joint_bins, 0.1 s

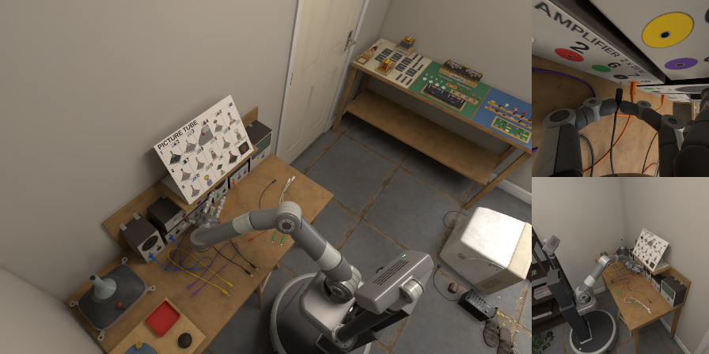R joints -5 47 33 86 -109 87 119, 759 114 47, 52 -59 -62, 6 -69 72, 3, tips 0 -17 160, 30 126 155, 0 9 160, -30 125 156. Torso joints 532. Camera 117 593 1460, 33 -49 -81, -77 -63 7

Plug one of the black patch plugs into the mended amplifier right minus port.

128 129 128 126 128 128 127 0 128 128 128 128 128 128 128 128 128 128 128 128 128
